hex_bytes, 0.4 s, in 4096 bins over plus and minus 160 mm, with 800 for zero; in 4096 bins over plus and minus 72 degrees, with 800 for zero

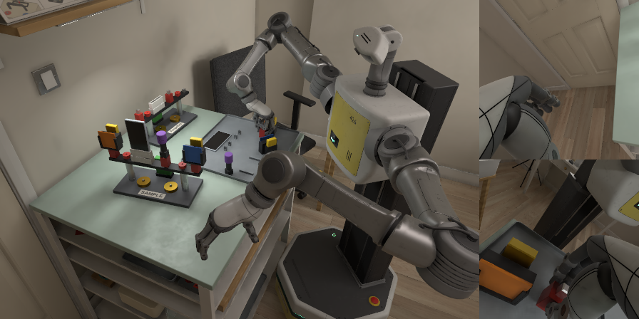R 104 811 1268, -1 100 0, 88 0 -47, 21, tips 16 32 134, 25 69 135, 7 68 135, -11 44 66. L -24 639 520, 0 100 0, 97 0 25, 104, tips 9 10 133, 25 -112 135, 6 -113 135, -11 -113 131. Base. Camera 872, 0 61 79, 100 0 0

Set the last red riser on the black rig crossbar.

8057FF796800800800F1380480E7FD8008008008008008008008187C48008047FE800800800000800800800800800800800800800800800800800800800
